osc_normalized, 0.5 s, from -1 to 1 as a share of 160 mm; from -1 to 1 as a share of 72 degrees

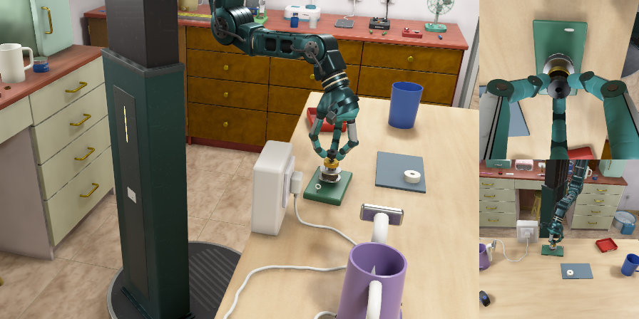R 148 -418 101, -1 0 -100, -4 100 0, 25, tips 0 -21 152, 18 10 152, -18 10 152. Base. Camera -716 -1134 638, 56 69 -46, 78 -62 2

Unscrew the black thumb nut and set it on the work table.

[-0.002, 0.001, 0.015, -0.003, -0.001, 0.001, 0.87, 0.000, 0.000, 0.000, 0.000, 0.000, 0.000, 0.000, 0.000, 0.000, 0.000, 0.000, 0.000]
